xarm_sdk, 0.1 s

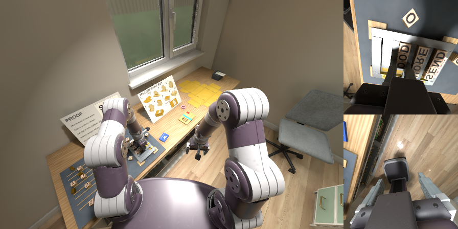R 330 -117 179, 0 0 -100, 0 -100 0, 94. L 396 254 52, 0 0 -100, 64 77 0, 24. Base. Camera 21 7 853, 67 5 -74, 8 -100 0
right.set_servo_cartesian([329.7, -117.3, 178.7, 180.0, 0.1, 0.0])
right.set_gripper_position(850)
left.set_servo_cartesian([396.3, 254.0, 52.3, -180.0, -0.2, 140.2])
left.set_gripper_position(216)
base.move(0.0, 0.0, 0.0)

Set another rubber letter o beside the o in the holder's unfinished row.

right.set_servo_cartesian([329.5, -117.5, 178.8, 180.0, 0.1, 0.0])
left.set_servo_cartesian([396.0, 254.2, 52.4, -180.0, -0.3, 140.1])
left.set_gripper_position(351)
base.move(-0.1, 0.0, 0.0)
